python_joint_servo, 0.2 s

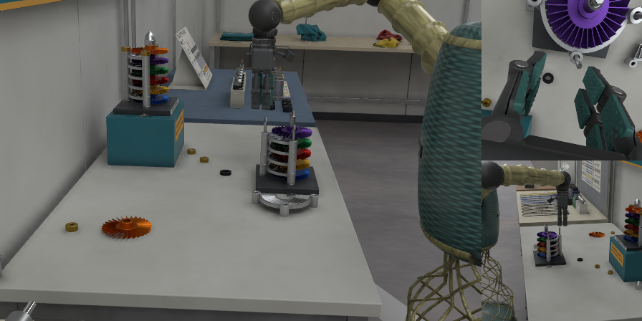R joints 137 55 51 121 -67 -80 54, 605 -262 228, -1 -1 -100, -2 100 -1, 47. Torso joints 565. Base. Camera 365 1388 579, 17 -94 -30, -98 -19 3
arm.servo_j([2.389, 0.955, 0.896, 2.109, -1.167, -1.398, 0.938])
arm.gripper.move(0.047)
torso.move(0.565)
base.move(0.000, 0.000, 0.000)

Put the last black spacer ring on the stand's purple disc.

arm.servo_j([2.315, 0.906, 0.899, 2.001, -1.195, -1.369, 0.811])
torso.move(0.564)
